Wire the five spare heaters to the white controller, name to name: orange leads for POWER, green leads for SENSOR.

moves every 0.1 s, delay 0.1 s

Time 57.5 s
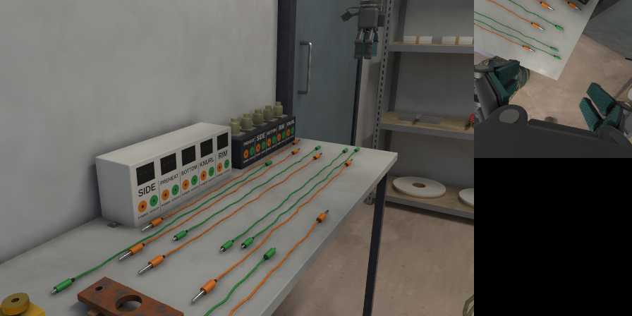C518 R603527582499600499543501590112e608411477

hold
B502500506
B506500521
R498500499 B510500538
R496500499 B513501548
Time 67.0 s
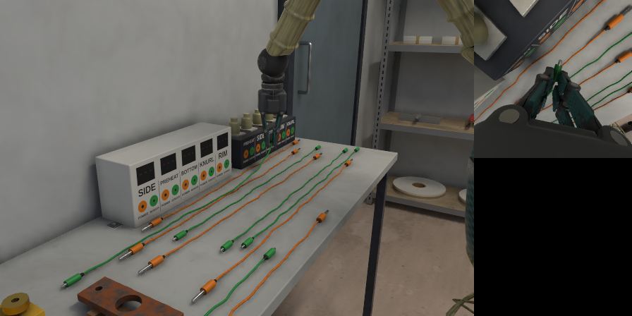C518 R526584546500600502600500506011e575434486

R507500493499466499500
R507500494499466499500
R506500494500468500500
R506501495500471500500
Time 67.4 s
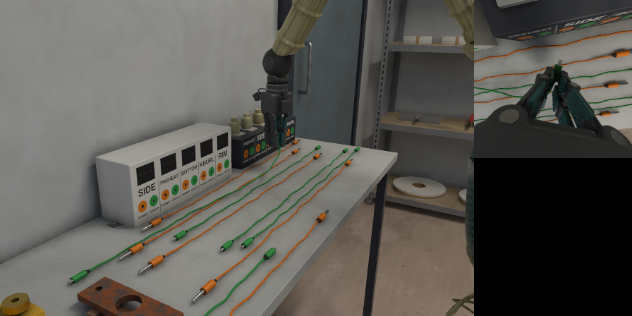C518 R529584544499600501583500556011e584430497

R503505497500476500500
R499510500500483500500
R493518505500490500500
R487522509
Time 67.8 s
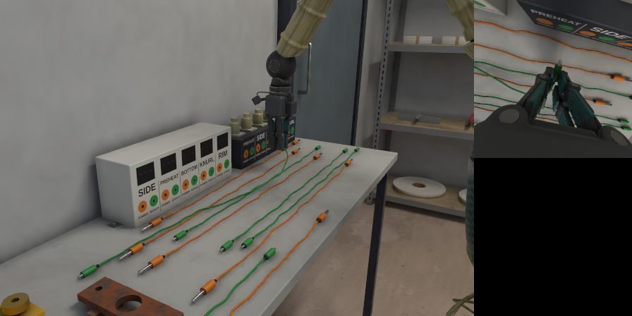C518 R530586542499600501558500582011e588430505

R485517510500499500500
R486508509
R491501506
R494499504
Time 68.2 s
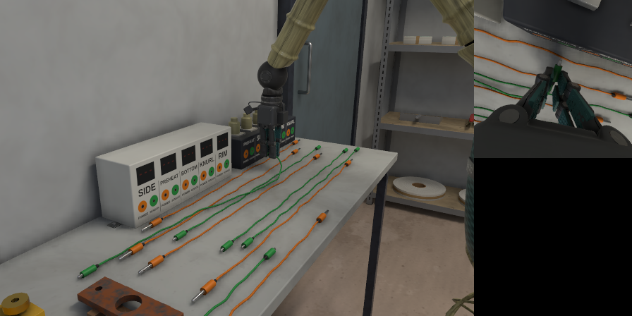C518 R524593546499600501554500584011e582436510

hold
hold
hold
hold
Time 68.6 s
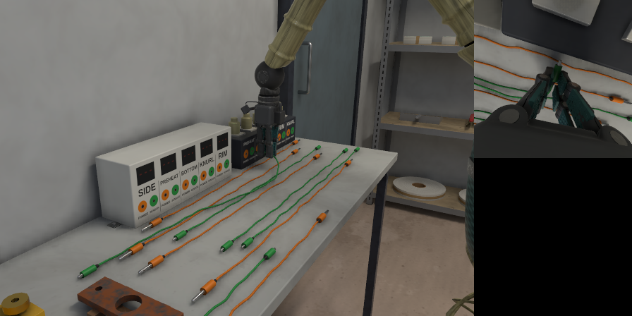C518 R522593548498600501554500584011e581437511

hold
hold
R498499501
R497499502
R496500503
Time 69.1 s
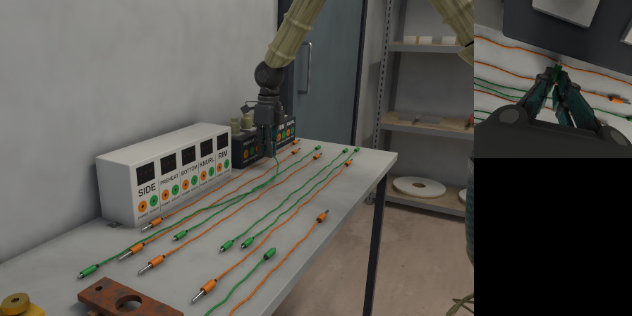C518 R522593548498600501554500584011e581437511

R496500503
R495499503
R495499503
R496500503
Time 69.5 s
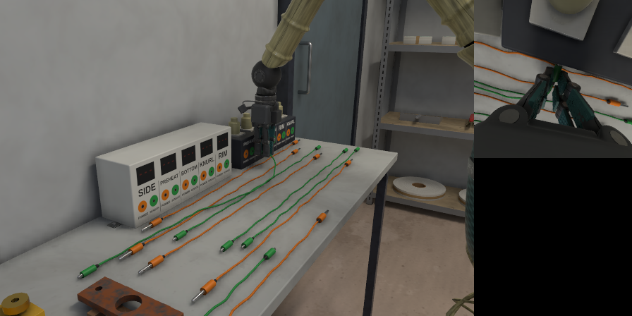C518 R520593549498600501554500584011e580438511

R495500503
R495500503
R494500504
R493500504
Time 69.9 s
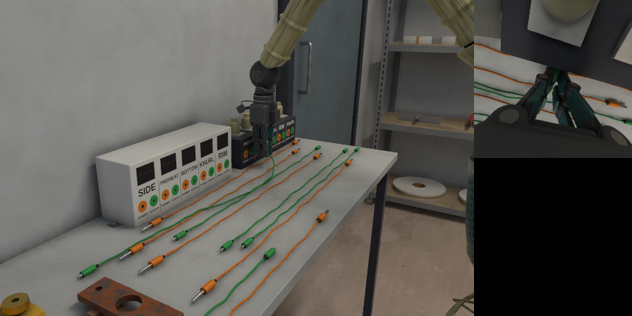C518 R519593550499600500555500584011e579438512

R493500505
R492500505
R491500506
R492500505
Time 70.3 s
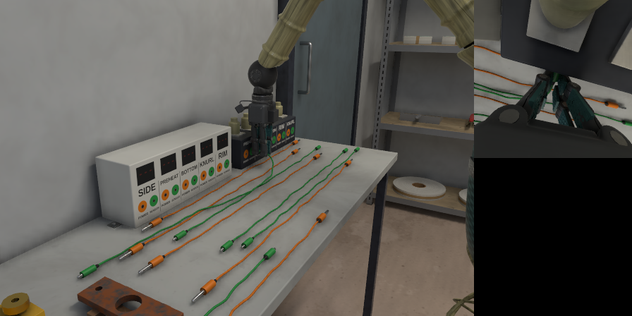C518 R518593550500600500555500584011e579439512

R492500505
R491500506
R490500507
R489500507
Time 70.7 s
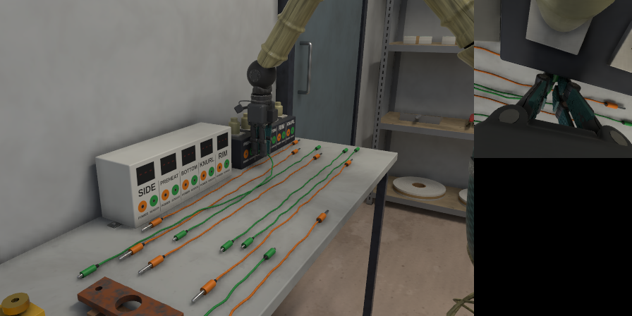C518 R518593551500600500554500584011e578440512

R499501500501500501500
hold
R500500499
hold
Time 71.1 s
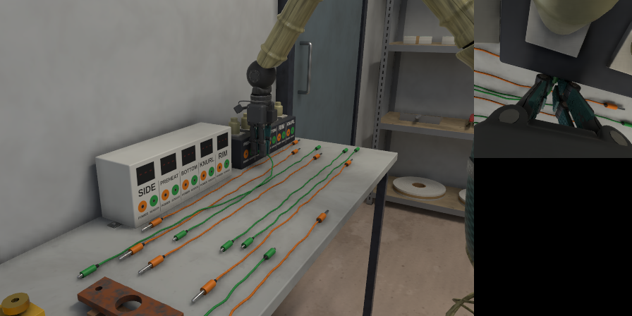C518 R517593551500600500555500584011e578439512

hold
hold
R500499499501500501500
R501500498
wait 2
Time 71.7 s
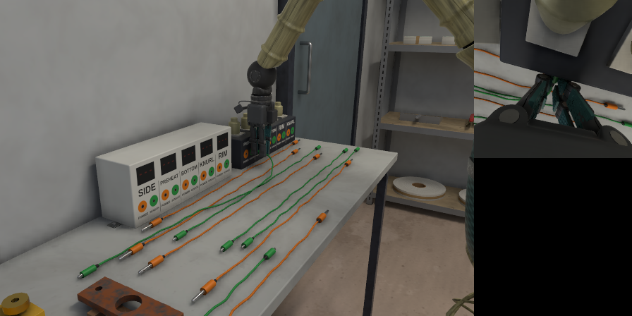C518 R517593551499600501555500584011e578439511

R501499499500499500513
R500499499
hold
R500499500
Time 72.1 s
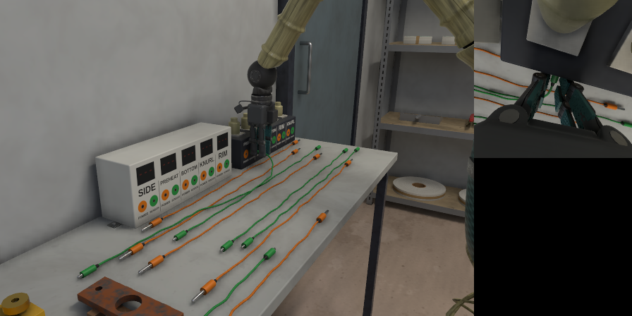C518 R518593551499600501554500584024e578439511

R501498500
R501495499500500501532
R504487497
R507480496500501500500
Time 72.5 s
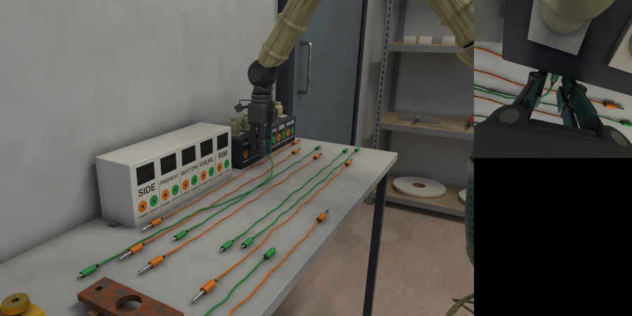C518 R518592551498600501554500584036e579438511

R510480497500505500500
R514485499500510500500
R519492503500518500500
R524498506499525500500
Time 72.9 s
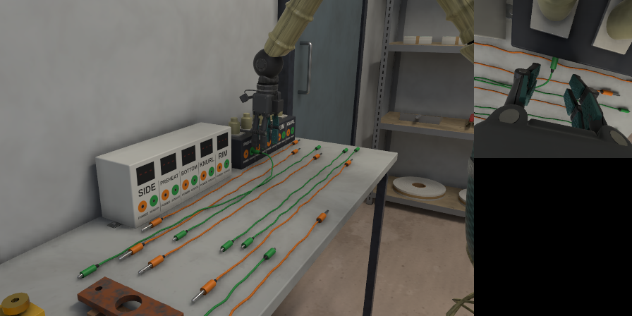C518 R522584550498600501560500580056e585433507

R527500508500530500500
R530500509500532500500
R530499509500533500500
R530499509500533500500
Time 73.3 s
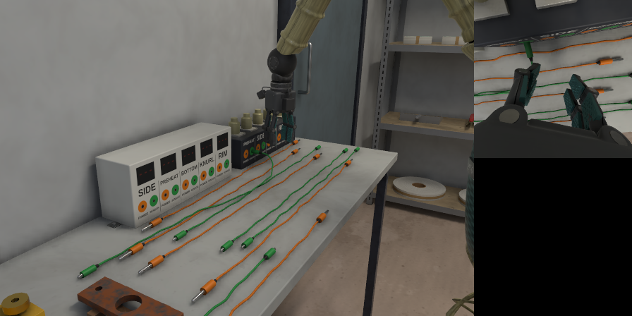C518 R534584553498600501588501547056e586430503

R531500509500533499500
R531500509500533499500
R530500509500533500500
R530499509500533500500
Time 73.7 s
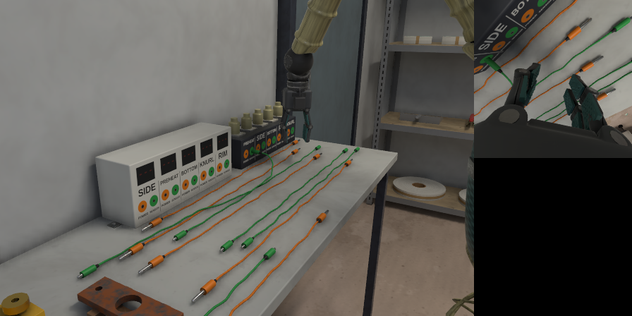C518 R547584558500600501600500498056e585429498

R528500508500530500500
R524502507500526499500
R519507505500520499500
R513511504501514499500
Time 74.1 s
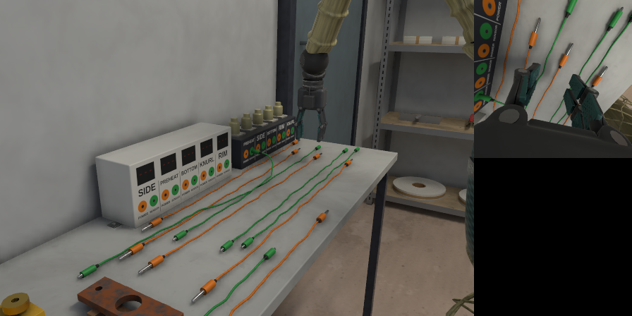C518 R559584562500600501589500454056e584430496

R507514502501508500500
R502515500
R501512499
R500507500
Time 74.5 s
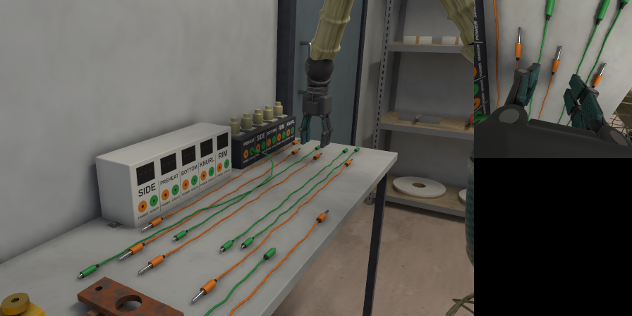C518 R562590563500600502581501442056e581432499

hold
hold
hold
hold
R500508500500499500469
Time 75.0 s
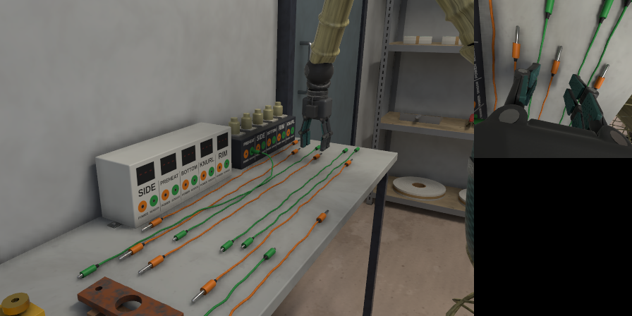C518 R562592563500600502582501442056e580433500

R500517500
R500523500500499500500
R501523500
R500516500500499500500
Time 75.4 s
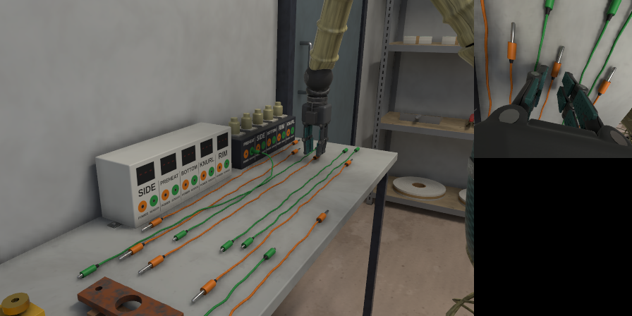C518 R562598564501600501582500443024e579436506

R500509499
R500504499
hold
R500503499500500500490
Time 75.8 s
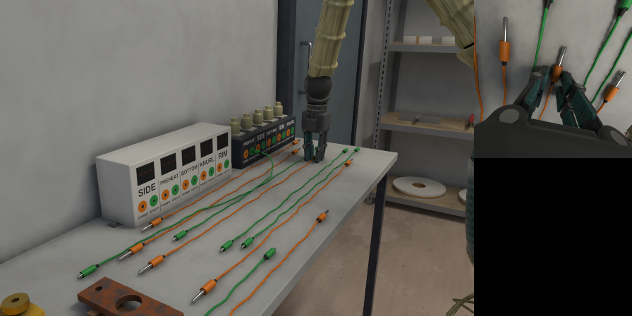C518 R562602564500600501583500444025e578439510

R500503499500500500490
R500503499500500500490
R500503500501500500485
hold
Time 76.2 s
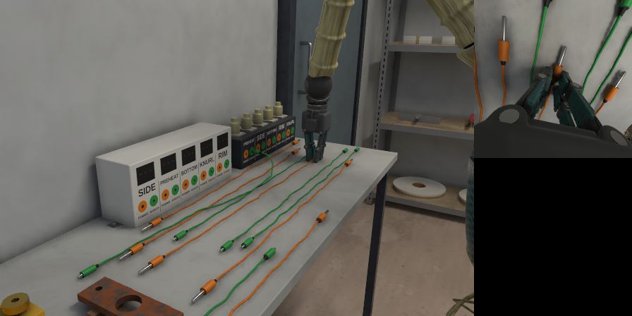C518 R562603563500600500583500444014e578439510

hold
hold
hold
R499492500
R499480500
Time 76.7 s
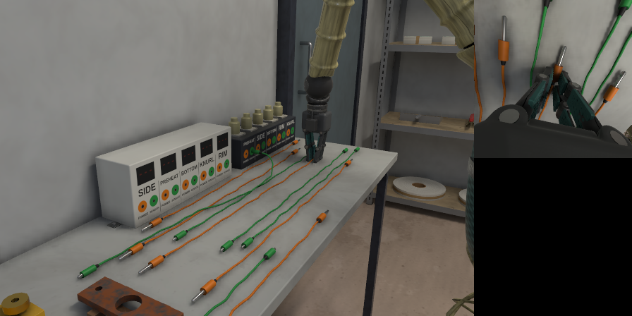C518 R562603563500600501583500444012e578439510

R499466499500499500500
R499459497500496500500
R496465496500490499500
R492477495500484499500
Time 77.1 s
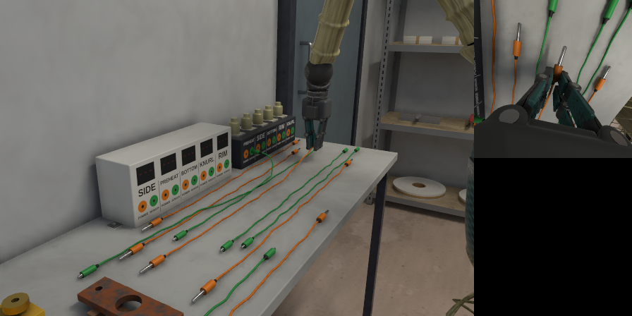C518 R562590563500600502584501446012e582432500

R487489492500476500500
R485497490500469500500
R484500488500466500500
R484500488499466500500
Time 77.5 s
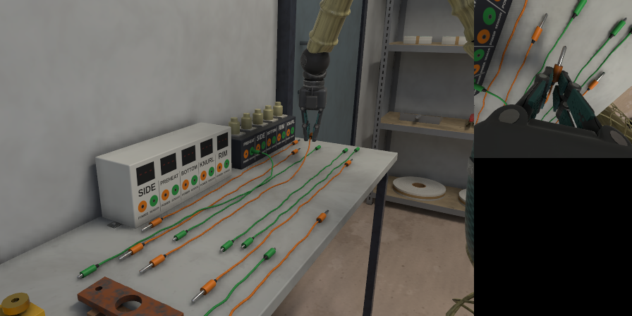C518 R557584560500600502598500478012e587428497

R484500488499466500500
R484500488500465500500
R483500488500465500500
R483500488500466500500
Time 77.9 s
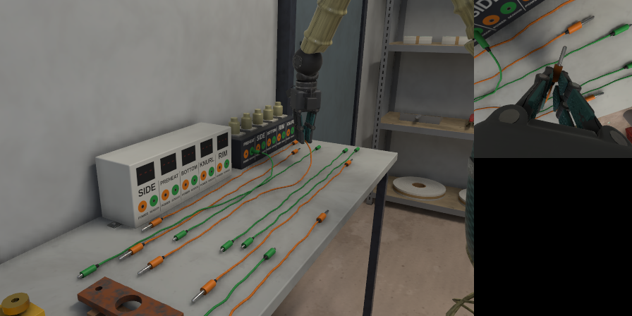C518 R551584554499600502595500531012e592426502

R484500488500468500500
R486501489500470501500
R487504492499475501500
R487509497499481500500
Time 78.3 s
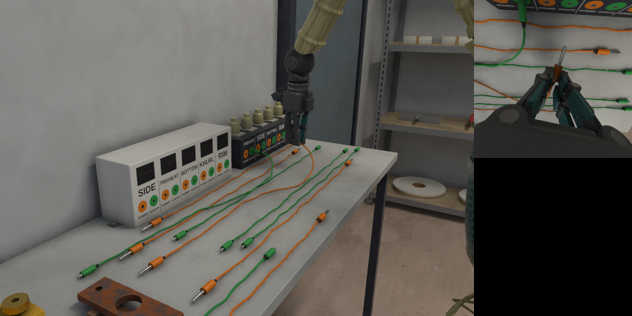C518 R544584549498600501569500572012e596426507

R485518503500489500500
R483523508
R484517509500499500500
R486507509
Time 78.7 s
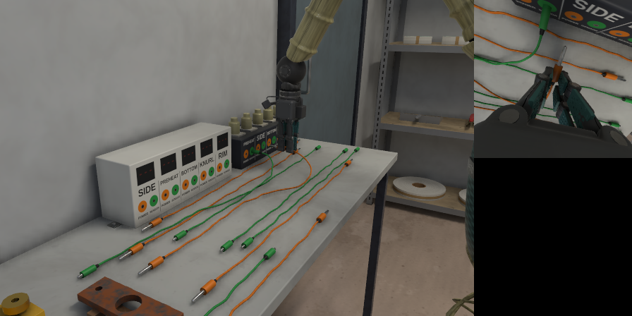C518 R537591550498600501554500584012e591431514

R491501507
R494499504
hold
hold
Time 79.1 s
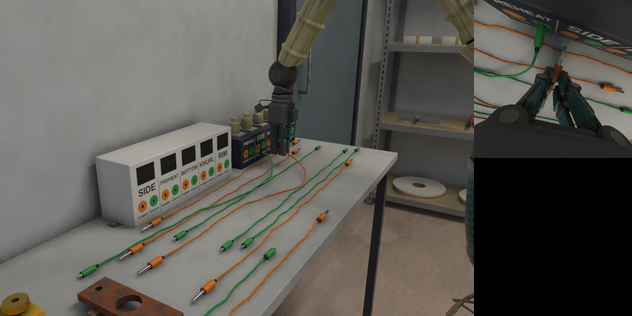C518 R533593553498600500554501584012e588434517

hold
hold
R500500500
R499500501
R497501502501500500500
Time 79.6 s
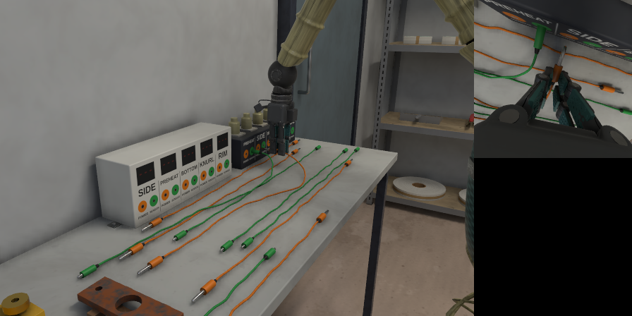C518 R532593553498600500554501584012e588434517

R496501503
R495500503
R495499503
R496500503
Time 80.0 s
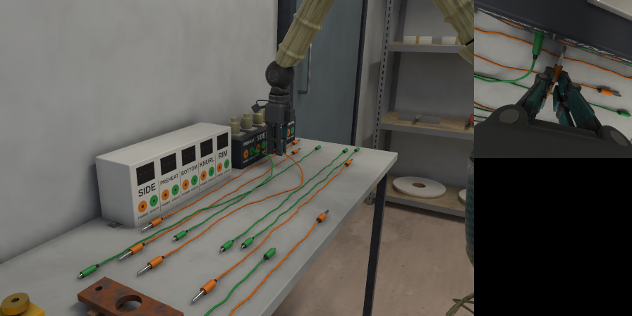C518 R530593554498600501554500584012e586435516

R496500502
R495499503
R494499503
R495500503
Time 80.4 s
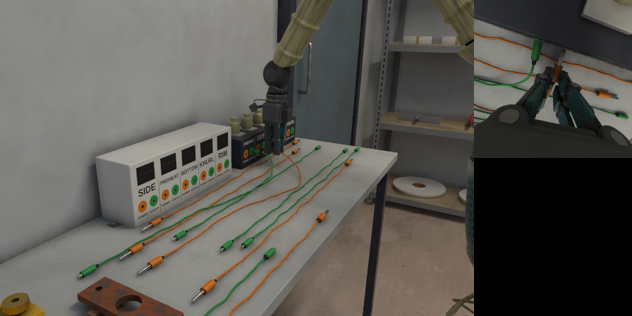C518 R528593555498600501554500584012e585436517

R496500503
R495500503
R494500503
R494500504
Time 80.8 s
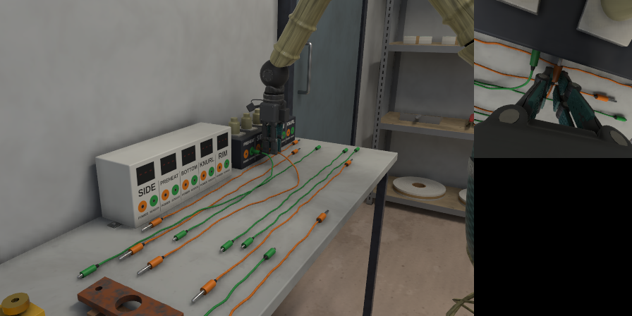C518 R526593557498600501554500584012e584437518

R494499504
R494500504
R493500505
R491500506
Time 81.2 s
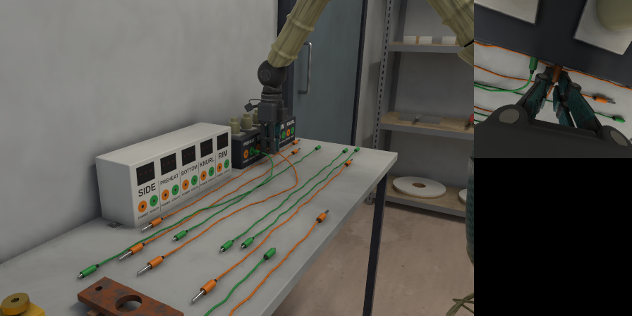C518 R525593557499600500554500584012e584438518

R491500506
R492500505
R493500505
R493500505
